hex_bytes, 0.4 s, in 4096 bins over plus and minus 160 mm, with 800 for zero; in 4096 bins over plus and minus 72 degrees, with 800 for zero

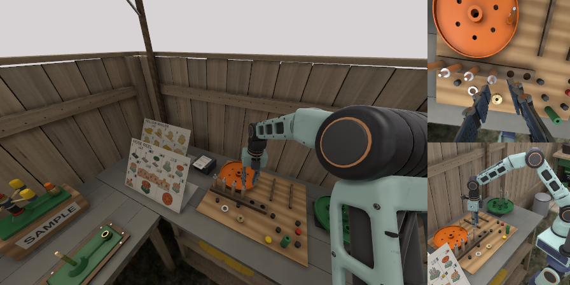R 170 545 459, 0 100 1, 100 0 -5, 36. Base. Camera 727, 0 57 82, 100 0 0

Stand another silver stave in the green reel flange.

83676E8458037FD7F4BC5800800800
